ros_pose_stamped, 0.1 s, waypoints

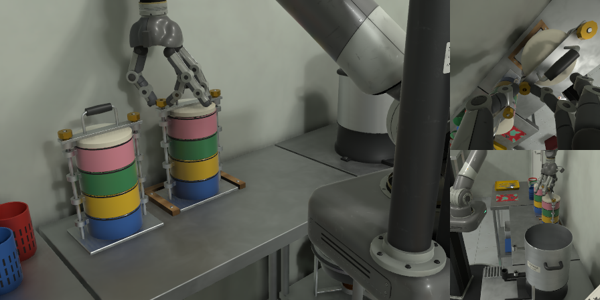R 579 272 265, 0 0 -100, -57 -82 0, 19, tips 0 -23 175, 30 96 175, 0 20 178, -30 108 170. Camera -450 570 559, 85 -37 -38, -41 -91 -4
pose: {position: {x: 0.5789, y: 0.2722, z: 0.2647}, orientation: {x: -0.955, y: 0.298, z: 0.002, w: 0.001}}
gripper: {position: 0.0193}
thumb: {thumb_x: 0.0000, thumb_y: -0.0231, thumb_z: 0.1753}
index: {index_x: 0.0303, index_y: 0.0955, index_z: 0.1752}
middle: {middle_x: 0.0000, middle_y: 0.0195, middle_z: 0.1778}
ring: {ring_x: -0.0303, ring_y: 0.1080, ring_z: 0.1703}

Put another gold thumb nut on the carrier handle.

pose: {position: {x: 0.5783, y: 0.2725, z: 0.2621}, orientation: {x: -0.954, y: 0.298, z: 0.000, w: -0.002}}
gripper: {position: 0.0046}
thumb: {thumb_x: 0.0000, thumb_y: -0.0115, thumb_z: 0.1715}
index: {index_x: 0.0303, index_y: 0.0952, index_z: 0.1753}
middle: {middle_x: 0.0000, middle_y: 0.0009, middle_z: 0.1704}
ring: {ring_x: -0.0303, ring_y: 0.1088, ring_z: 0.1696}
